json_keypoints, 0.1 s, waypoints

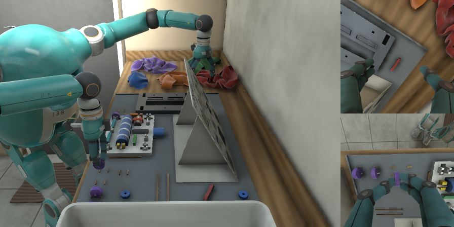R 470 -173 89, 0 -1 -100, -54 84 -1, 7, tips 0 -12 146, 12 12 146, -12 12 147. L 500 479 135, 0 0 -100, 52 86 0, 99, tips 0 59 146, 12 -58 146, -12 -58 147. Base. Camera 985 -627 606, -44 75 -49, 86 51 0
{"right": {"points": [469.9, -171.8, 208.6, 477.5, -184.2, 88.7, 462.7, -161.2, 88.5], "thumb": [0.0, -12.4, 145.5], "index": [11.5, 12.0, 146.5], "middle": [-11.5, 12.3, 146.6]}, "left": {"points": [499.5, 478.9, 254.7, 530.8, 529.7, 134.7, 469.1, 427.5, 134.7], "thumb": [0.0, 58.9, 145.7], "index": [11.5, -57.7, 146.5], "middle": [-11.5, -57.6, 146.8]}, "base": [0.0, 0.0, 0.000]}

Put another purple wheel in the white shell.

{"right": {"points": [434.9, -110.4, 230.7, 440.2, -119.8, 110.8, 429.4, -103.0, 110.6], "thumb": [0.0, -3.6, 141.3], "index": [11.5, 5.7, 144.0], "middle": [-11.5, 5.9, 144.1]}, "left": {"points": [499.4, 479.4, 254.4, 530.8, 530.3, 134.4, 468.9, 427.8, 134.4], "thumb": [0.0, 59.1, 145.7], "index": [11.5, -57.9, 147.0], "middle": [-11.5, -57.9, 146.8]}, "base": [-0.1, -0.3, 0.000]}
